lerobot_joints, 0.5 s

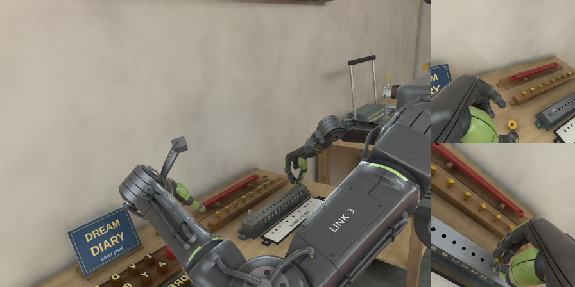R joints 42 43 -55 122 25 -86 60, 467 -156 73, 4 0 -100, 100 1 4, 3, tips 15 39 124, 24 58 126, 6 57 125, -10 42 56, -22 42 51. L joints 23 63 -11 94 107 -67 8, 469 304 183, -16 -69 -70, -97 23 0, 24, tips 15 -19 124, 15 -75 125, 6 -43 75, -10 -40 66, -21 -39 60. Torso joints 431. Base. Camera -66 756 538, 67 -68 -29, -73 -68 -8
{"right_j1.pos": 42.3, "right_j2.pos": 42.7, "right_j3.pos": -55.0, "right_j4.pos": 121.7, "right_j5.pos": 25.5, "right_j6.pos": -85.8, "right_j7.pos": 60.0, "right_grip.pos": 3, "right_thumb_x.pos": 14.8, "right_thumb_y.pos": 39.4, "right_thumb_z.pos": 124.2, "right_index_x.pos": 23.8, "right_index_y.pos": 57.7, "right_index_z.pos": 125.5, "right_middle_x.pos": 5.7, "right_middle_y.pos": 57.5, "right_middle_z.pos": 124.9, "right_ring_x.pos": -9.8, "right_ring_y.pos": 41.9, "right_ring_z.pos": 56.1, "right_little_x.pos": -21.8, "right_little_y.pos": 41.8, "right_little_z.pos": 51.0, "left_j1.pos": 23.2, "left_j2.pos": 63.1, "left_j3.pos": -11.0, "left_j4.pos": 94.3, "left_j5.pos": 107.5, "left_j6.pos": -66.8, "left_j7.pos": 8.1, "left_grip.pos": 26, "left_thumb_x.pos": 15.2, "left_thumb_y.pos": -19.4, "left_thumb_z.pos": 124.2, "left_index_x.pos": 15.2, "left_index_y.pos": -74.5, "left_index_z.pos": 125.2, "left_middle_x.pos": 6.1, "left_middle_y.pos": -43.3, "left_middle_z.pos": 74.5, "left_ring_x.pos": -9.6, "left_ring_y.pos": -40.0, "left_ring_z.pos": 66.4, "left_little_x.pos": -21.3, "left_little_y.pos": -39.0, "left_little_z.pos": 59.8, "t1.pos": 431.2, "forward.pos": 0.0, "left.pos": 0.0, "turn_left.pos": 0.0}

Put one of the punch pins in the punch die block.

{"right_j1.pos": 40.1, "right_j2.pos": 42.5, "right_j3.pos": -56.0, "right_j4.pos": 120.1, "right_j5.pos": 23.0, "right_j6.pos": -83.3, "right_j7.pos": 60.4, "right_grip.pos": 0, "right_thumb_x.pos": 14.7, "right_thumb_y.pos": 41.4, "right_thumb_z.pos": 123.2, "right_index_x.pos": 23.7, "right_index_y.pos": 55.7, "right_index_z.pos": 124.5, "right_middle_x.pos": 5.7, "right_middle_y.pos": 56.5, "right_middle_z.pos": 123.9, "right_ring_x.pos": -9.8, "right_ring_y.pos": 42.9, "right_ring_z.pos": 56.1, "right_little_x.pos": -21.3, "right_little_y.pos": 41.3, "right_little_z.pos": 51.2, "left_j1.pos": 23.3, "left_j2.pos": 63.0, "left_j3.pos": -11.0, "left_j4.pos": 94.3, "left_j5.pos": 107.5, "left_j6.pos": -66.8, "left_j7.pos": 8.1, "left_grip.pos": 26, "left_thumb_x.pos": 15.2, "left_thumb_y.pos": -18.6, "left_thumb_z.pos": 124.3, "left_index_x.pos": 15.0, "left_index_y.pos": -74.7, "left_index_z.pos": 125.2, "left_middle_x.pos": 6.1, "left_middle_y.pos": -43.3, "left_middle_z.pos": 74.8, "left_ring_x.pos": -10.1, "left_ring_y.pos": -40.0, "left_ring_z.pos": 66.4, "left_little_x.pos": -21.1, "left_little_y.pos": -39.0, "left_little_z.pos": 60.0, "t1.pos": 431.3, "forward.pos": 0.0, "left.pos": 0.0, "turn_left.pos": 0.0}
